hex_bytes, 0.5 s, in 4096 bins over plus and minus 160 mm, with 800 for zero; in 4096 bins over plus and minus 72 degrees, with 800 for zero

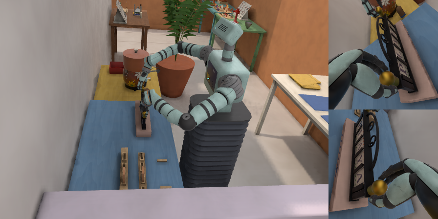R -73 938 1674, 1 100 2, -53 2 -85, 33, tips 12 16 104, 18 62 106, 3 62 105. L -39 938 1353, 1 100 -1, 47 -2 -88, 34, tips 13 -16 105, 18 -62 106, 3 -62 105. Base. Camera 1113, 5 55 83, 100 -9 0

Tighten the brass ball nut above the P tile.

8038097F57FD7F421997180080080080080080080D8078018037FC7FD80F80221E9588008008007F37FE800800800800800800800
